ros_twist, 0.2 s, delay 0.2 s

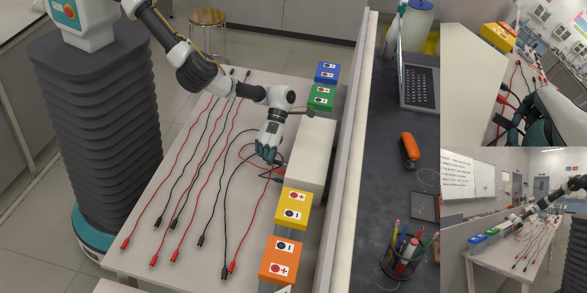R 53 -694 40, -25 -8 -97, -94 -21 26, 0, tips 18 36 106, 19 53 107, 6 45 63, -10 43 56, -22 42 51. Base. Camera -849 -1136 1019, 60 43 -67, 58 -81 0

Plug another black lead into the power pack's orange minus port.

twist: {linear: {x: 0.004, y: -0.020, z: 0.002}, angular: {x: 0.00, y: 0.00, z: 0.00}}
gripper: {position: 0.000}
thumb: {thumb_x: 0.000, thumb_y: 0.000, thumb_z: 0.000}
index: {index_x: 0.000, index_y: 0.000, index_z: 0.000}
middle: {middle_x: 0.000, middle_y: 0.000, middle_z: 0.000}
ring: {ring_x: 0.000, ring_y: 0.000, ring_z: 0.000}
little: {little_x: 0.000, little_y: 0.000, little_z: 0.000}
cmd_vel: {linear: {x: 0.000, y: 0.000}, angular: {z: 0.00}}
